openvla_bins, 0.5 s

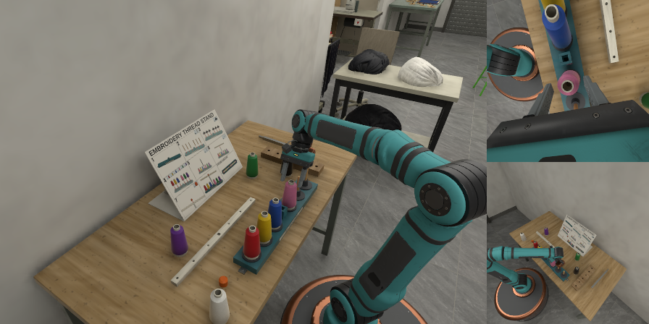R 179 70 1190, -19 94 29, -84 -31 44, 59. Base. Camera 883, 1 -82 -57

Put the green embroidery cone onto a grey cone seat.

98 84 159 145 111 106 145 128 128 128
